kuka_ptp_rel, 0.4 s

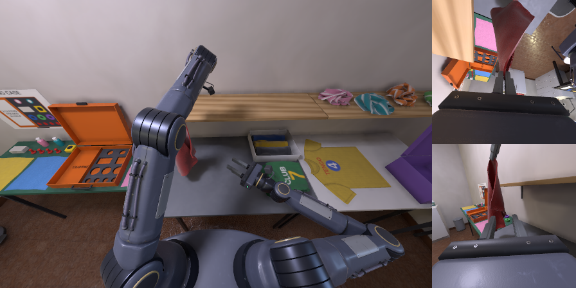R joints 79 88 71 135 -28 -3 -86, 420 -73 301, 57 82 4, 82 -57 1, 36. L joints -36 53 -32 38 -27 115 -67, 543 163 490, -17 55 -82, -95 -30 0, 3. Torso joints 592. Base. Head 0 48. Camera 52 -2 844, 67 0 -74, 0 -100 0

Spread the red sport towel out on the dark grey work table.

R: PTP_REL {A1 -10.69, A2 14.78, A3 -10.99, A4 0.92, A5 -8.72, A6 -24.24, A7 -8.73}
L: PTP_REL {A1 -0.62, A2 0.84, A3 -3.29, A4 -0.83, A5 2.52, A6 0.09, A7 -0.96}
L: GRIP(0.0)
